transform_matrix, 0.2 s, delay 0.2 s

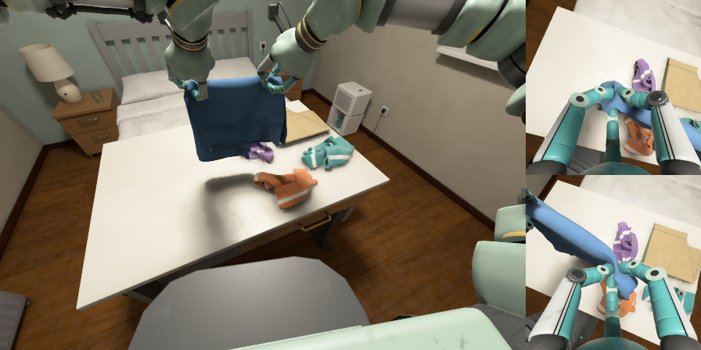R 615 -97 1191, 52 40 -75, 23 -92 -33, 2, tips 0 -7 145, 12 9 145, -6 0 143. L 615 97 1190, 56 24 -79, 78 -49 40, 6, tips 0 13 144, 6 -2 145, -11 -8 143. Base. Head -8 48. Camera 104 -11 1409, 66 -9 -75, -14 -99 0
right matrix: 0.821 0.229 0.524 0.615 -0.001 -0.915 0.403 -0.097 0.572 -0.331 -0.751 1.191; gripper: 0.002; thumb: 0.000 -0.007 0.145; index: 0.012 0.009 0.145; middle: -0.006 0.000 0.143
left matrix: 0.290 0.779 0.556 0.615 0.840 -0.486 0.242 0.097 0.459 0.397 -0.795 1.190; gripper: 0.006; thumb: 0.000 0.013 0.144; index: 0.006 -0.002 0.145; middle: -0.011 -0.008 0.143
base: 0.000 0.000 0.000
head: -0.141 0.836

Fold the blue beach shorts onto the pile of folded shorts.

right matrix: 0.820 0.230 0.525 0.615 -0.001 -0.915 0.402 -0.098 0.573 -0.331 -0.750 1.191; gripper: 0.025; thumb: 0.000 0.017 0.127; index: -0.018 -0.010 0.119; middle: 0.022 -0.012 0.120
left matrix: 0.289 0.779 0.557 0.615 0.841 -0.484 0.242 0.097 0.458 0.398 -0.795 1.191; gripper: 0.020; thumb: 0.000 -0.009 0.130; index: -0.024 0.014 0.118; middle: 0.015 0.008 0.122
base: 0.032 -0.110 0.056
head: -0.142 0.836
